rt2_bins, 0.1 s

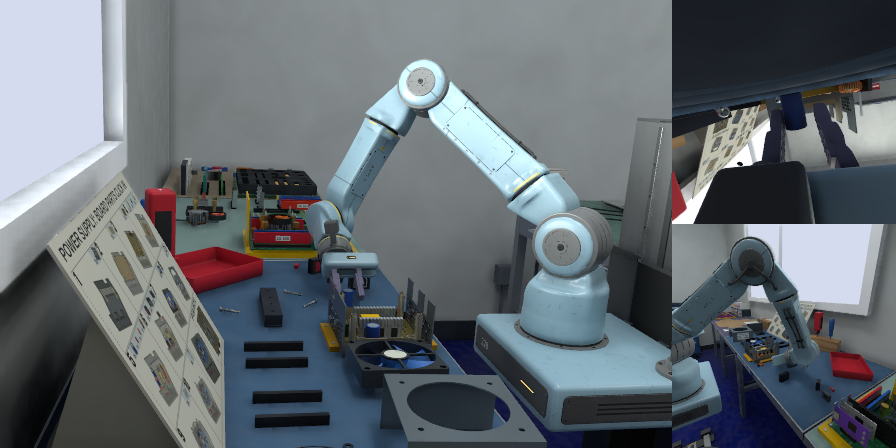R 463 -79 27, 0 85 -53, -100 0 1, 30. Base. Camera 693 1067 411, -18 -96 -21, -98 17 6

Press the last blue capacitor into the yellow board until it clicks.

0 129 128 129 128 128 128 148 128 128 128
